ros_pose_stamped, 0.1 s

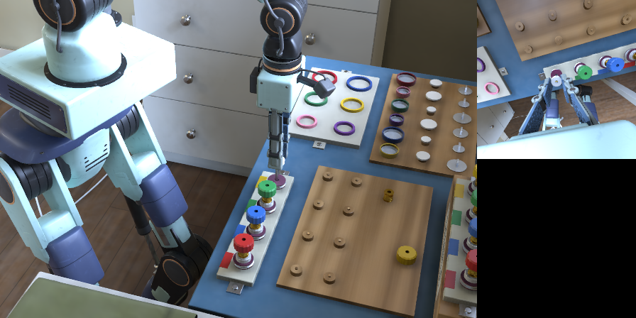R 374 133 89, 0 0 -100, 36 -93 0, 24. Base. Camera 949 -699 873, -49 61 -62, 78 63 0
pose: {position: {x: 0.3743, y: 0.1329, z: 0.0893}, orientation: {x: -0.983, y: -0.184, z: -0.002, w: 0.001}}
gripper: {position: 0.0237}
base: {forward: 0.0000, left: 0.0000, turn_left: 0.000}

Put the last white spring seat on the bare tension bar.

pose: {position: {x: 0.3742, y: 0.1331, z: 0.0860}, orientation: {x: -0.983, y: -0.184, z: -0.002, w: 0.001}}
gripper: {position: 0.0121}
base: {forward: -0.0002, left: -0.0001, turn_left: 0.000}
